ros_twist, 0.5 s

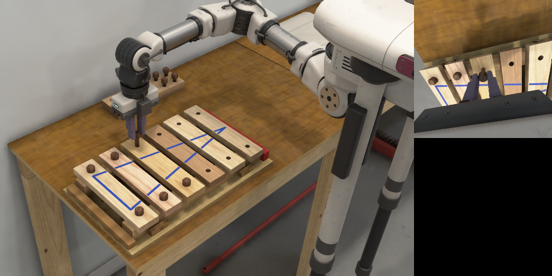R 605 342 115, 0 1 -100, 0 -100 -1, 19. Base. Camera -292 1008 994, 54 -56 -63, -69 -72 4

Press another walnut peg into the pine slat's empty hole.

twist: {linear: {x: 0.000, y: 0.000, z: -0.070}, angular: {x: 0.00, y: 0.00, z: 0.00}}
gripper: {position: 0.000}
cmd_vel: {linear: {x: 0.000, y: 0.000}, angular: {z: 0.000}}
